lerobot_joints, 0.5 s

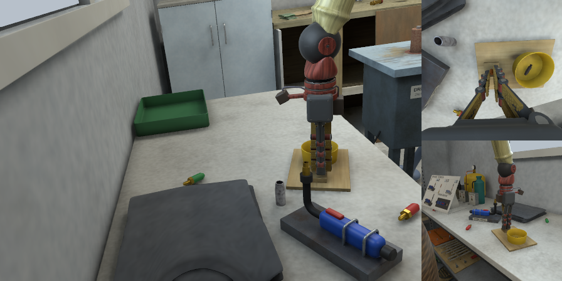R joints 19 41 7 108 0 23 -157, 553 -181 824, 0 0 -100, -68 -73 0, 7. Torso joints 250. Camera 1091 444 1264, -37 -84 -40, -89 45 -12
{"j1.pos": 19.3, "j2.pos": 41.4, "j3.pos": 7.0, "j4.pos": 107.8, "j5.pos": 0.4, "j6.pos": 23.3, "j7.pos": -156.8, "grip.pos": 5, "t1.pos": 249.6}

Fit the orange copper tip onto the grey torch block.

{"j1.pos": 19.3, "j2.pos": 38.4, "j3.pos": 6.3, "j4.pos": 108.9, "j5.pos": 0.4, "j6.pos": 26.0, "j7.pos": -156.8, "grip.pos": 0, "t1.pos": 249.6}
